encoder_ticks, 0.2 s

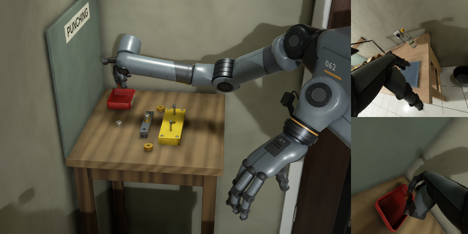R joints 22 47 24 54 -3 -80 65, 435 -788 69, 0 -1 -100, -14 -99 1, 7, tips 17 29 107, 25 60 109, 6 45 63, -14 42 57. L joints 41 62 -29 142 51 -101 69, 483 147 255, 0 0 -100, -100 0 0, 96, tips 17 13 122, 29 -106 123, 6 -107 125, -18 -107 121. Torso joints 676. Base. Camera 931 685 822, -38 -78 -50, -90 44 0
2294,2586,2315,2668,2009,1133,2784,7,17,29,107,25,60,109,6,45,63,-14,42,57,2519,2754,1713,3666,2633,904,2834,96,17,13,122,29,-106,123,6,-107,125,-18,-107,121,676,0,0,2048

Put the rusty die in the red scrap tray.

2290,2583,2315,2667,2009,1139,2785,0,17,34,105,24,53,105,6,45,63,-13,41,57,2519,2755,1714,3666,2634,903,2834,96,17,13,122,29,-106,123,6,-107,125,-18,-107,121,676,0,0,2048
